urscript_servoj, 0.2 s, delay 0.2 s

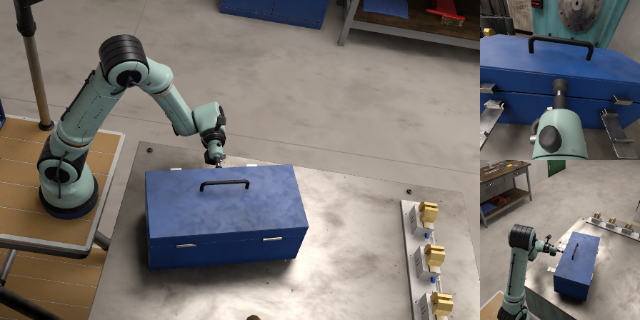R joints -2 21 25 136 -83 101 -44, 701 -85 152, 26 -96 -3, -90 -25 36, 0. Camera 697 -1018 1326, 4 64 -77, 99 10 13
servoj([-0.0324, 0.3603, 0.4444, 2.3823, -1.4502, 1.7596, -0.7672])
rq_move(255)

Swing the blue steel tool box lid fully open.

servoj([0.0315, 0.2059, 0.4767, 2.3149, -1.3568, 1.5630, -0.9762])
